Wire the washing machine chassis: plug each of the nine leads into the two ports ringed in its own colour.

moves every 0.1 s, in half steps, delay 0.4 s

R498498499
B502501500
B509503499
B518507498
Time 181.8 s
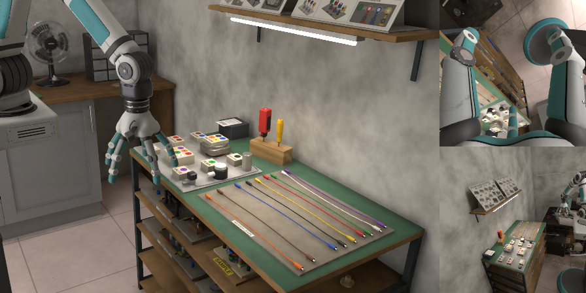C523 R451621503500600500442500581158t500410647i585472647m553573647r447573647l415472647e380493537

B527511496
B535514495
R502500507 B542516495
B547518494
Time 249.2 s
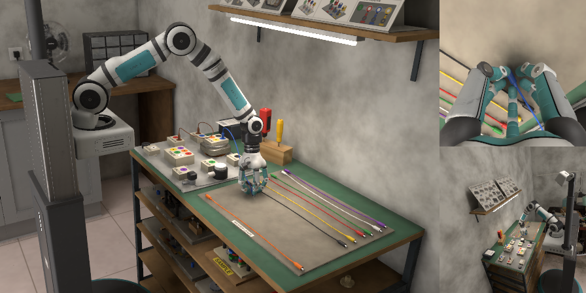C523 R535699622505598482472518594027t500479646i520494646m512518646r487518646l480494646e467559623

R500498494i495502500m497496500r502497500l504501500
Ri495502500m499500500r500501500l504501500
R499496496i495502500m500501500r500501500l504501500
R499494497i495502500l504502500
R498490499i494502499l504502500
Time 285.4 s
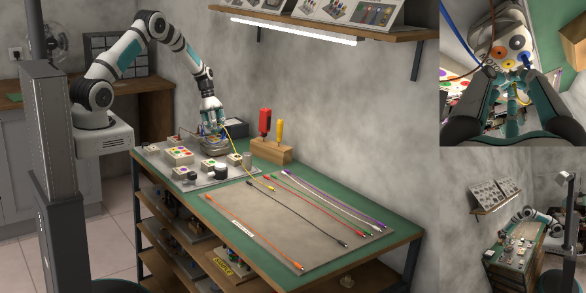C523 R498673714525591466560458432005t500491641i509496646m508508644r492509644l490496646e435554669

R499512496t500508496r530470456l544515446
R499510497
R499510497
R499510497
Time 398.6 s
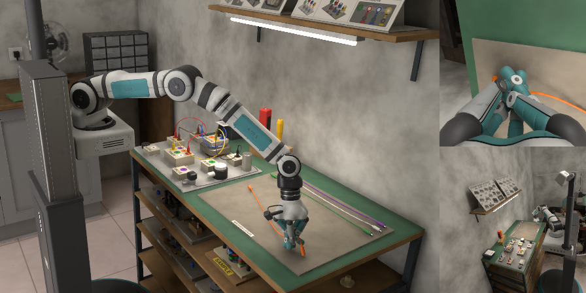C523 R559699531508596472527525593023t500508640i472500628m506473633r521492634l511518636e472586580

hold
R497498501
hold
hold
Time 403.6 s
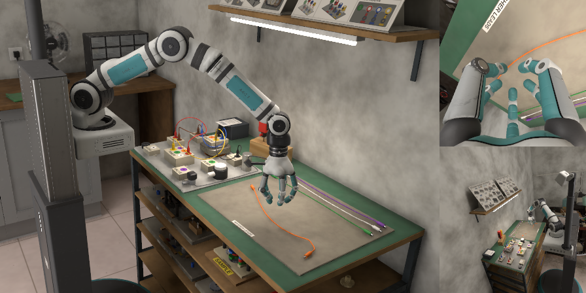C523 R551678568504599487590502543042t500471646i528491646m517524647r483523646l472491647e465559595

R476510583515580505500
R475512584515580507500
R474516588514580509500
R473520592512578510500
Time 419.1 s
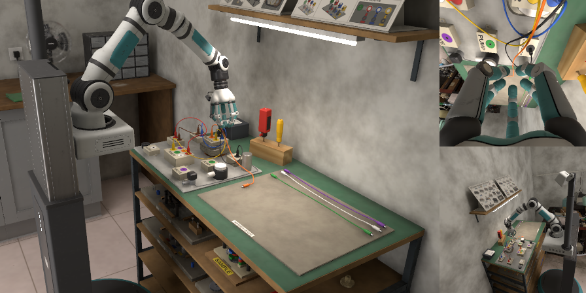C523 R509657685513596475597482481028t500478646i521493647m513518647r487517647l479494647e436539649

R550520388507446525500
R545544399507448523500
R540568414508452521500
R528592438507456517500
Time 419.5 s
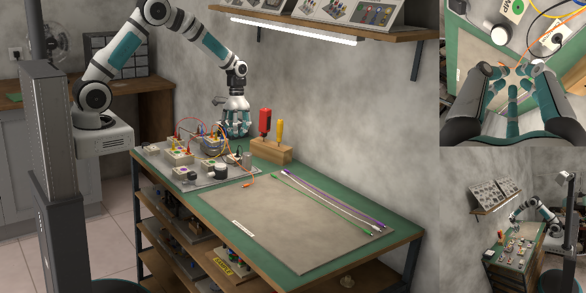C523 R520657661502598481598503522028t500478646i521493647m513518647r487517647l479494647e442538638

R517602461508464513500
R505594483506474508500
R500576494503484505500
R498542499501492503500
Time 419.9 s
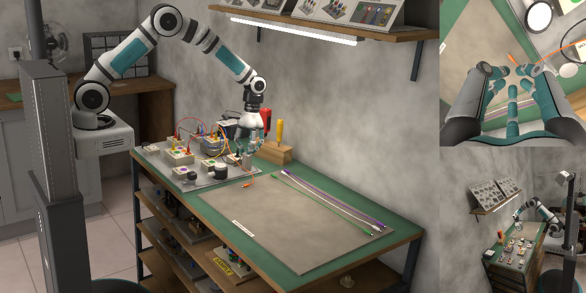C523 R530669641491599485582516555028t500478646i521493647m513518647r487517647l479494647e454545629

R498514499
hold
hold
R499510497501512498500
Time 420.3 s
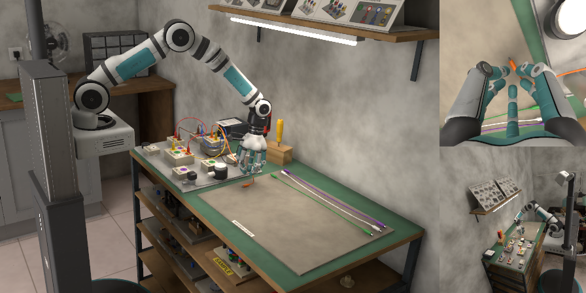C523 R531687638486598487570519569028t500478646i521493647m513518647r487517647l479494647e464557628

R499522497501522498500
R497526497500518500500
R499520497
R498522499
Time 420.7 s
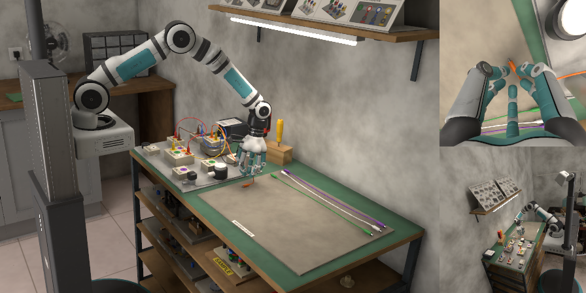C523 R531688638487598487570518569028t500478646i521493647m513518647r487517647l479494647e465559628

R498526499
R498524499
R498520499
R498510499
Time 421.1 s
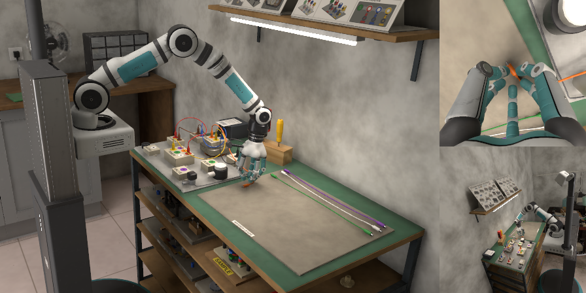C523 R531693637486598489577518561028t500478646i521493647m513518647r487517647l479494647e467562628

R498504499
R497502497
R495502496
R494502494t500500501
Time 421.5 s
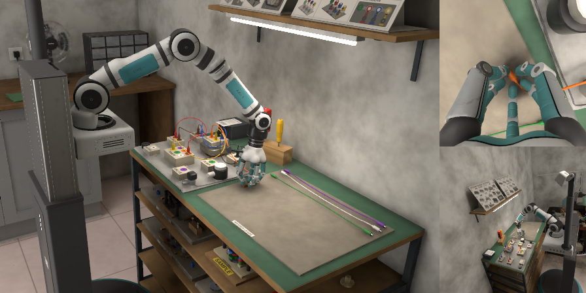C523 R531699637486598489577518561028t500478646i521493647m513518647r487517647l479494647e469565629

R492502493
hold
Rt500498502
Rt500497501
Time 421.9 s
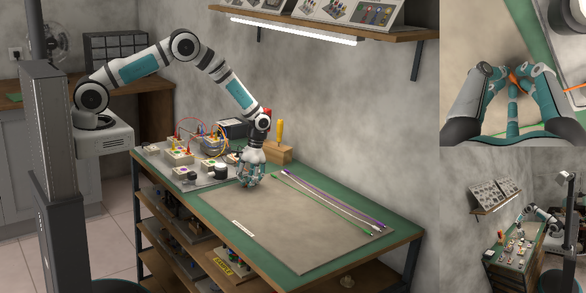C523 R531699637486598489577518561027t500479646i521493647m513518647r487517647l479494647e469565628

Rt500497501
Rt500497501
Rt500497501
hold
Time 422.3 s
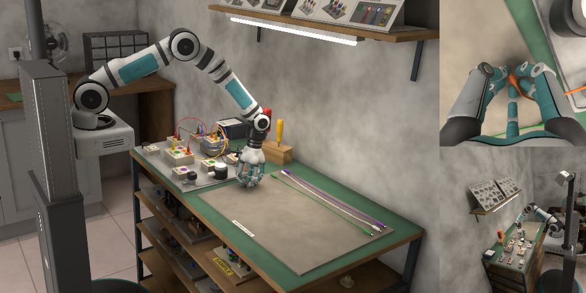C523 R530699637486598489577518561026t500480646i521493647m513518647r487517647l479494647e469565628

hold
Rt500498501
R495502496
Rt500499501
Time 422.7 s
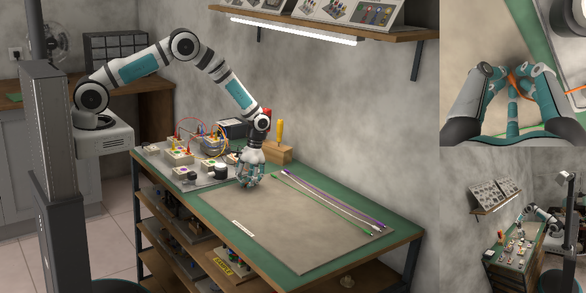C523 R530699637486598489577518561028t500478647i521493647m513518647r487517647l479494647e469565628

hold
hold
Rt500501499
hold
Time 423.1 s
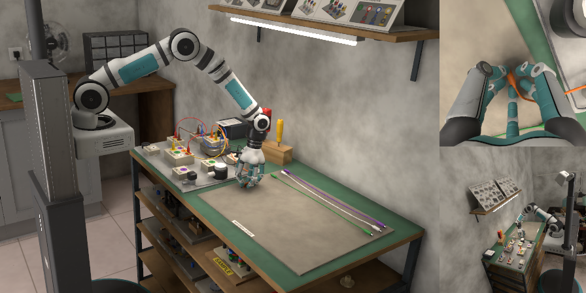C523 R530699636486598489577518561028t500477647i521493647m513518647r487517647l479494647e469565628

Rt500501499m499499500
Rt500501500
R498496499
R498490499r500501500
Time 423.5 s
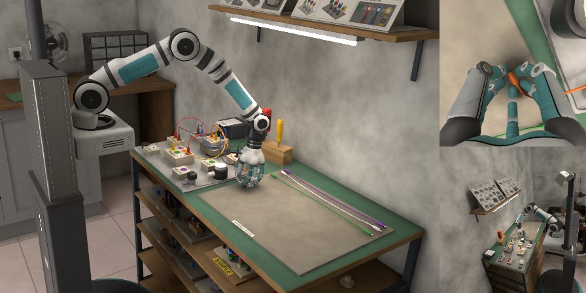C523 R530699636486598489577518561028t500477647i521493647m513518646r487517646l479494647e469565628

R503486503500506500500
R510488507500514500500
R510496507500514500500m500501500
R503504503500508500500
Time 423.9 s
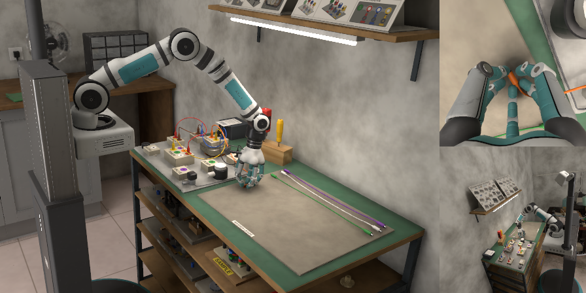C523 R530699636486598489577518561027t500478647i521493647m512517646r487517646l479494647e469565628

R498508499
R499506497
R497504497
R495502496
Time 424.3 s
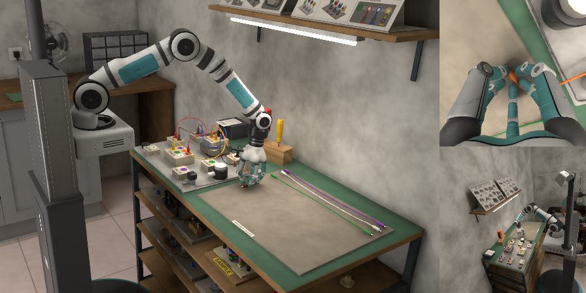C523 R531698638485598490581518555027t500478647i521493647m512517646r487518646l479494647e469565628

R493502496
R492502493
R491502495
R495502496t500498501
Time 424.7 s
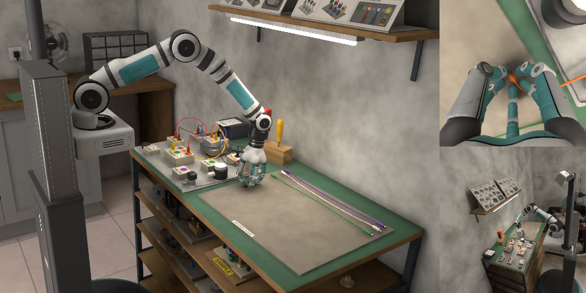C523 R531699637485598490582518555027t500479646i521493647m512518646r487518646l479494647e469566628

Rt500497501
hold
hold
hold
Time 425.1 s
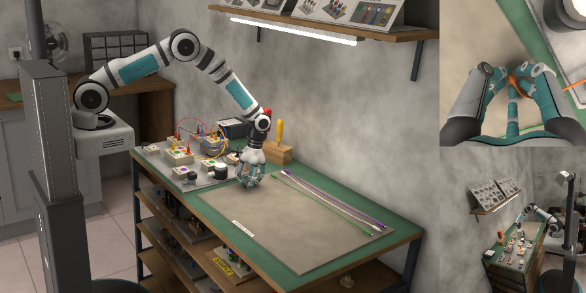C523 R530699637485598490582518555026t500480646i521493647m512518646r487518646l479494647e469565628

Rt500498501
hold
Rt500498501
R497502497
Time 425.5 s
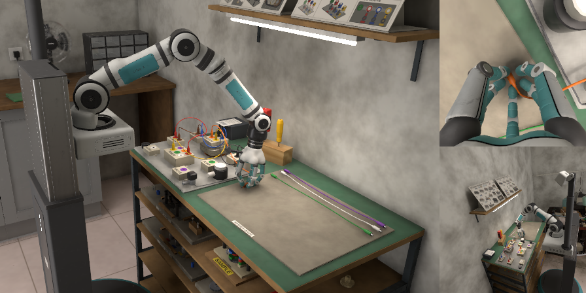C523 R530699637485598490582518555027t500479646i521493647m512518646r487518646l479494647e469565628

hold
hold
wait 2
R497500497i496501500m499498500r501498500l504501500
R495500496t500499500i494502499m498496500r503496500l506502499
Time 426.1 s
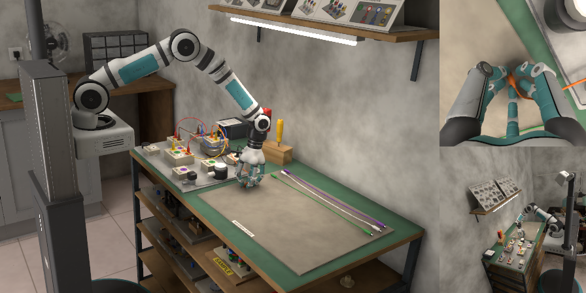C523 R530699636485598490582518555027t500479646i521493647m512518646r487518646l479494647e469565628

R493500496
R493498496i494502500m497496500r503496500l506502500
Rm497496500r500499500
R497496497i496502500m497496500l505501500
Ri494502499m500500499l506502499
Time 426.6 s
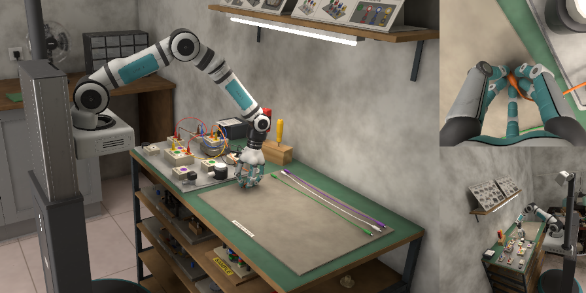C523 R529699636485598490582518555025t500477647i517494647m511516647r489516647l483495647e469565628

R499494497i494502499l501500499
R498492499
R498490499t500513494i482505488m487483489r512484489l520506487
R498488499t500525485i467510470m478470473r522471473l536511470
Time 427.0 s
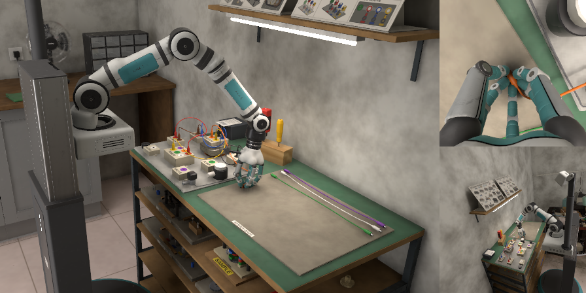C523 R529699636485598490582518555022t500477646i513496647m510513648r489515647l487496647e469564627

R498484499t500532476i459513453m473463457r527464457l545514453
R498478499t500524481i459515454r526467459l544517453
R498472499t500520484m475468460r526470462
R498464499i461513456l541517455
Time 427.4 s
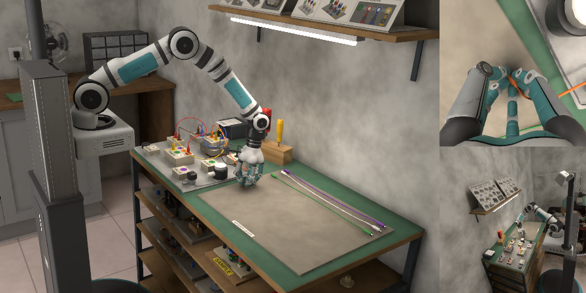C523 R529698636485598490582518555014t500484644i509496647m508510645r490512646l488495647e468563627

R498460499
R501472498
hold
R498498499
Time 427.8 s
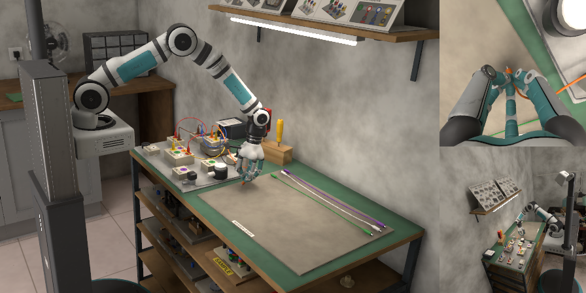C523 R529693636485598490582518555003t500492639i507497645m507505643r491506643l491495646e467561627

R498498499
R497492501
R494462511498502499500
R488426524499506497500
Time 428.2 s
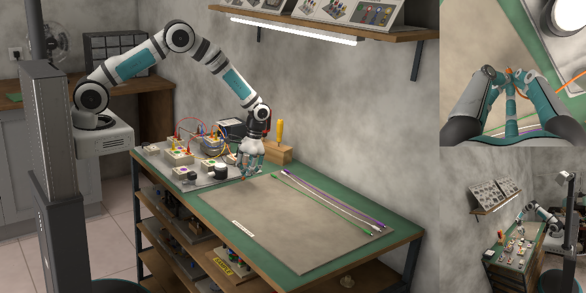C523 R529689635485598490582518555003t500492639i507497645m507505643r491505643l491495646e465558627

R483396534502512494500
R478382541502518492500
R477378547504524487500
R475382553509530480500
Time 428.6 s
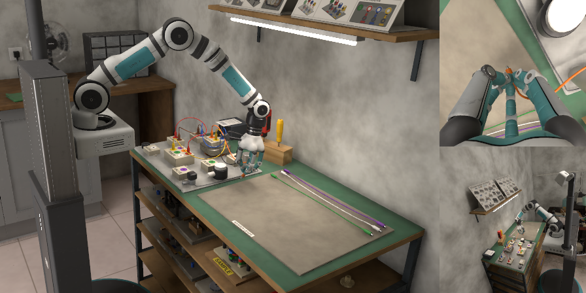C523 R528683637485598489582518554003t500492639i507497645m507505643r491505643l491495646e464556627

R471386558512532476500
R465390564514534475500
R454404573518536476500
R442420578517538478500
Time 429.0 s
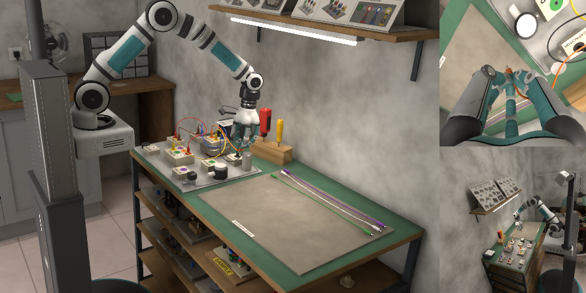C523 R524659647493600494591509541003t500492639i507497645m507505643r491505643l491495646e450541628

R422442580515538486500
R404464577513538492500
R392488570506540494500
R390506563500540494500
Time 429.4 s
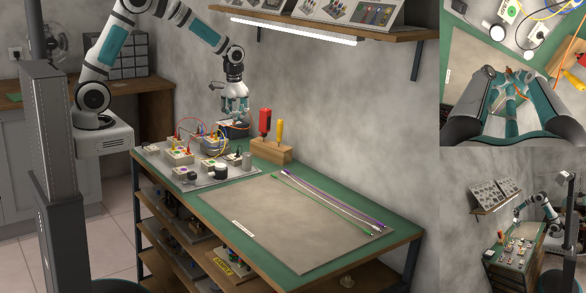C523 R516638662511599504598489516003t500492639i507497645m507505643r491505643l491495646e430527626

R398520556493536489500
R410526547488532486500
R420536542485530483500
R430552536484528478500
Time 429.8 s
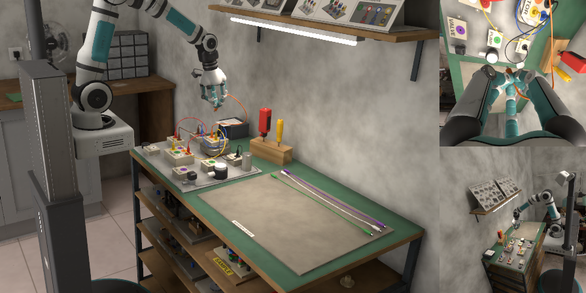C523 R496632678520598506597481487003t500492639i507497645m507505643r491505643l491495646e412521624

R437566534484528476500
R442586530484528476500
R449606528485528474500
R460616521490524478500
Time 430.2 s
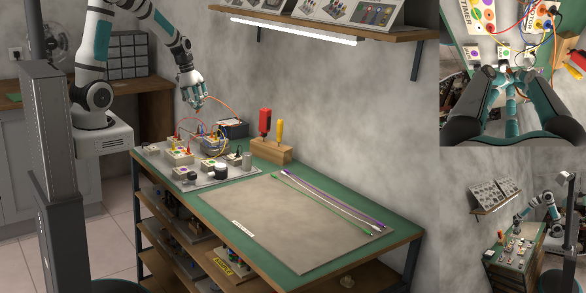C523 R478639688531594490589467468003t500492639i507497645m507505643r491505643l491495646e406520628

R473614512496516486500
R484596503500510494500
R492572499
R496542499
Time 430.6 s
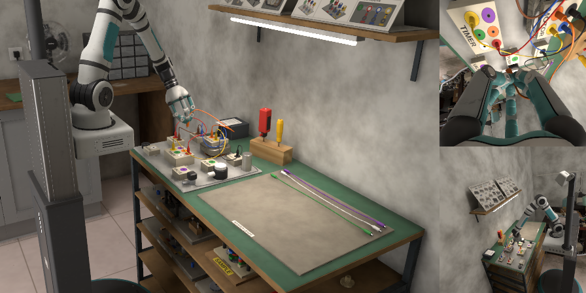C523 R466658694545585472574447457003t500492639i507497645m507505643r491505643l491495646e410527647

hold
R499500497
hold
hold
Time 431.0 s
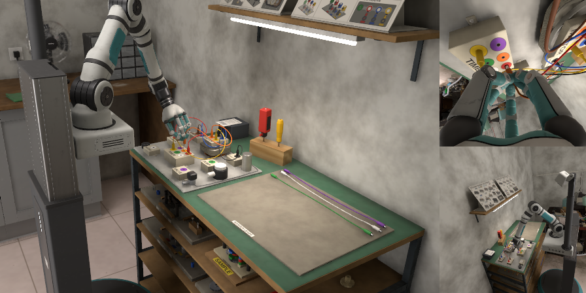C523 R464676696547582468568443454003t500492639i507497645m507505643r491505643l491495646e414538665

hold
hold
R501498496
hold
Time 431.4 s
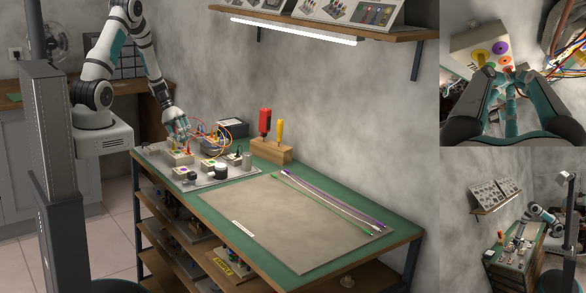C523 R463678696546583468568444454003t500492639i507497645m507505643r491505643l491495646e414540666

hold
R499508497497500495500
R497516497494500492500
R497516497
R499512497
R501510496501500498500
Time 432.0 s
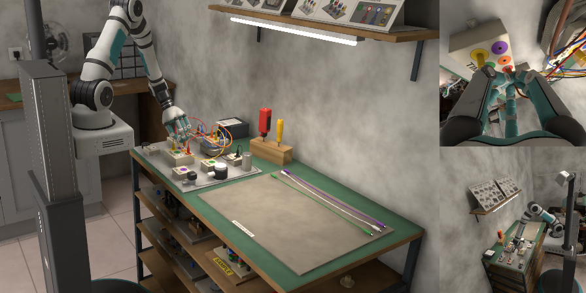C523 R464678696546583468568444453003t500492639i507497645m507505643r491505643l491495646e414540666

R501510496
R499512497
R499516497
R502520494
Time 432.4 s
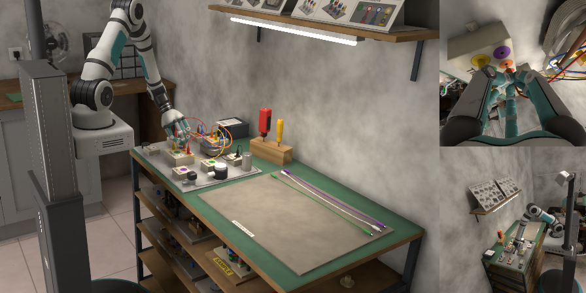C523 R463681696549580466566440455003t500492639i507497645m507505643r491505643l491495646e414543669

R504522493
R504524493
R507530492
R507530490
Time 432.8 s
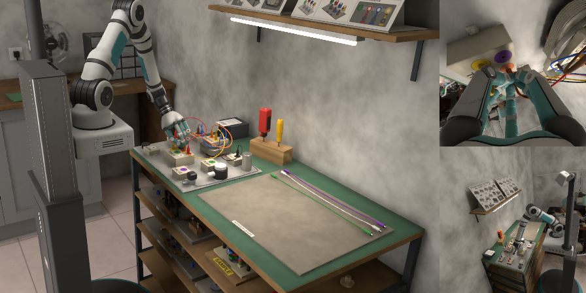C523 R463683696550580466566440455003t500492639i507497645m507505643r491506643l491495646e415544671

R507528490
R504516493
R502506494
R502504494
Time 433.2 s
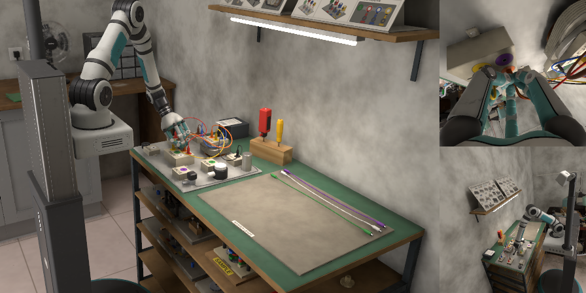C523 R463685696551579466565439455003t500492639i507498645m507505643r491506643l491495645e415545672

R502504494
hold
hold
R502498494
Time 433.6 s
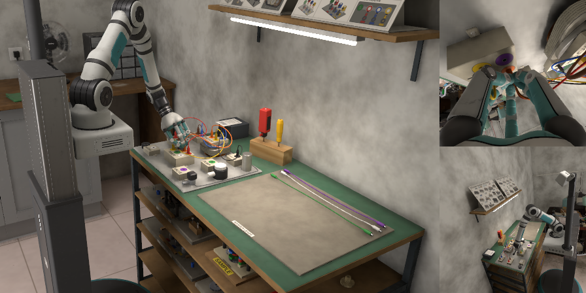C523 R463685696550579466565439455002t500492639i507498645m507505643r491506643l491495646e415545672

R502494494
hold
hold
Rt500516487i464512462m477473466r524474467l538516460
Rt500506497i480507482m486486485r514486485l522510481
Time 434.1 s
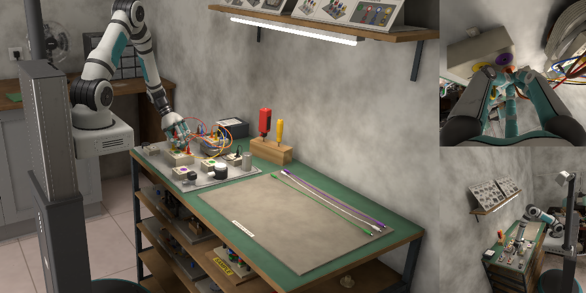C523 R463684696550580466566440455002t500492639i507497645m507505643r490505643l491495646e415545671

Rt500492505i503499498m500505500r501504500l498502497
Rt500487507i513496502m505513504r496511504l489499501
R501496496i513496502m506515504r495513504l487499501
Ri509498502m506514504r496512504l489499502
Rm503505501r499505501l495499501
Rm501500500r501501500l499500500
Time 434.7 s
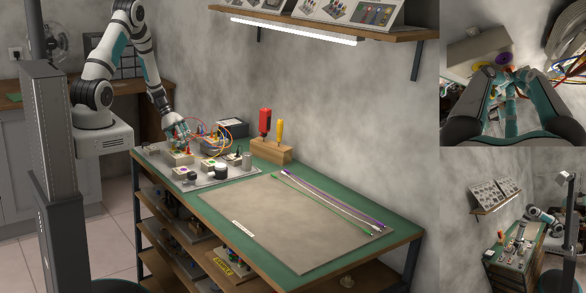C523 R463684696550580466566440455007t500489641i510496645m508506643r489506643l489494645e415544671

R499496497m499498499l501500500
R497492497
R497476497
R499452497
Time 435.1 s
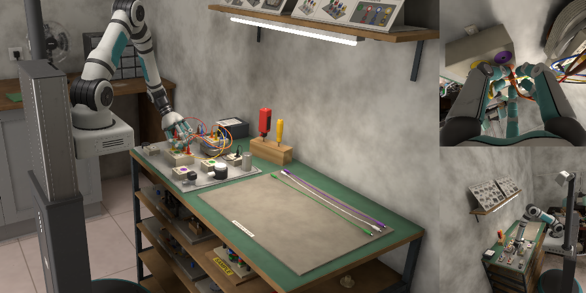C523 R464684695550580466566440455030t500479647i520494646m514520647r486519647l478494647e415544671

R499424497503500503500
R499398496506500506500
R502386494515498513500
R502388494526498523500
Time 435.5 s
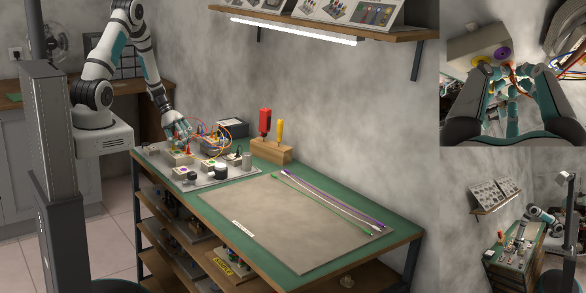C523 R463681695550580466566440455028t500479647i520494646m513518647r487518647l479494647e414543670

R502392494534500532500m500499500
R509392492537502535500
R516390488540502538500
R536398480539502536500
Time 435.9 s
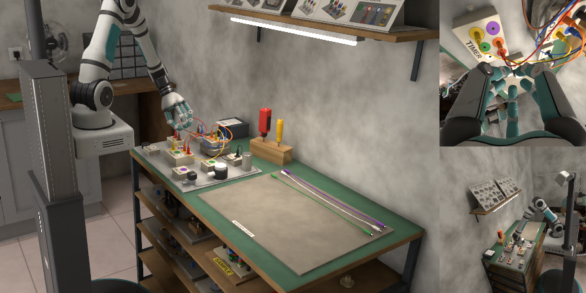C523 R463660695544586473571449451028t500479647i520494646m513518646r487518647l479494647e410530654

R570418470531506527500
R599456460520508517500
R613506454510510509500
R618542452504512508500
